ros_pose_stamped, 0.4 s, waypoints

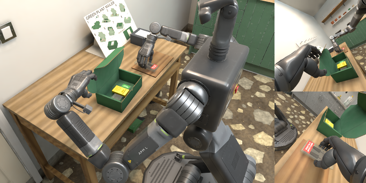R 447 -281 887, 0 0 -100, 1 100 0, 51, tips 15 13 124, 21 79 125, 4 79 125, -13 79 122, -28 76 109. L 430 227 1098, 15 -65 -74, -17 72 -67, 56, tips 15 -11 124, 21 -82 125, 4 -82 125, -13 -83 122, -28 -85 109. Base. Camera -131 748 1767, 39 -61 -69, -84 -53 0
right_pose: {position: {x: 0.4466, y: -0.2811, z: 0.8875}, orientation: {x: -0.007, y: -1.000, z: -0.001, w: 0.001}}
right_gripper: {position: 0.0513}
right_thumb: {thumb_x: 0.0150, thumb_y: 0.0130, thumb_z: 0.1242}
right_index: {index_x: 0.0210, index_y: 0.0792, index_z: 0.1252}
right_middle: {middle_x: 0.0037, middle_y: 0.0793, middle_z: 0.1252}
right_ring: {ring_x: -0.0128, ring_y: 0.0791, ring_z: 0.1218}
right_little: {little_x: -0.0281, little_y: 0.0756, little_z: 0.1092}
left_pose: {position: {x: 0.4296, y: 0.2274, z: 1.0976}, orientation: {x: -0.107, y: 0.928, z: -0.355, w: 0.041}}
left_gripper: {position: 0.0560}
left_thumb: {thumb_x: 0.0148, thumb_y: -0.0113, thumb_z: 0.1242}
left_index: {index_x: 0.0211, index_y: -0.0821, index_z: 0.1251}
left_middle: {middle_x: 0.0041, middle_y: -0.0825, middle_z: 0.1251}
left_ring: {ring_x: -0.0126, ring_y: -0.0826, ring_z: 0.1216}
left_little: {little_x: -0.0278, little_y: -0.0852, little_z: 0.1094}
base: {forward: 0.0000, left: 0.0000, turn_left: 0.000}

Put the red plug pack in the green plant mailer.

right_pose: {position: {x: 0.4470, y: -0.2631, z: 0.9525}, orientation: {x: -0.174, y: -0.985, z: 0.000, w: 0.002}}
right_gripper: {position: 0.0365}
right_thumb: {thumb_x: 0.0151, thumb_y: 0.0211, thumb_z: 0.1237}
right_index: {index_x: 0.0209, index_y: 0.0752, index_z: 0.1250}
right_middle: {middle_x: 0.0038, middle_y: 0.0768, middle_z: 0.1243}
right_ring: {ring_x: -0.0126, ring_y: 0.0770, ring_z: 0.1212}
right_little: {little_x: -0.0280, little_y: 0.0754, little_z: 0.1092}
left_pose: {position: {x: 0.4295, y: 0.2282, z: 1.0975}, orientation: {x: -0.106, y: 0.926, z: -0.358, w: 0.044}}
left_thumb: {thumb_x: 0.0149, thumb_y: -0.0112, thumb_z: 0.1242}
left_index: {index_x: 0.0220, index_y: -0.0817, index_z: 0.1252}
left_middle: {middle_x: 0.0041, middle_y: -0.0825, middle_z: 0.1250}
left_ring: {ring_x: -0.0127, ring_y: -0.0826, ring_z: 0.1217}
left_little: {little_x: -0.0277, little_y: -0.0847, little_z: 0.1094}
base: {forward: -0.0003, left: 0.0004, turn_left: 0.000}
